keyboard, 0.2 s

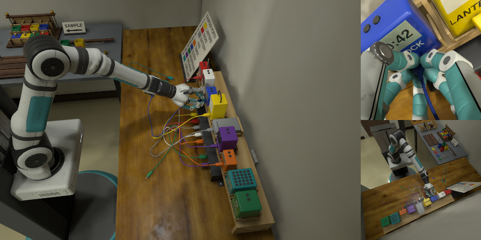R 103 804 755, 86 50 12, -50 86 -6, 5, tips 0 -16 142, 11 -4 146, 5 6 144, -5 5 144, -12 -3 145. Base. Camera 906, 1 78 63, 100 -1 0

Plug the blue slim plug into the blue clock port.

> a3 z6 index -1 0 -1 ring 1 0 -1
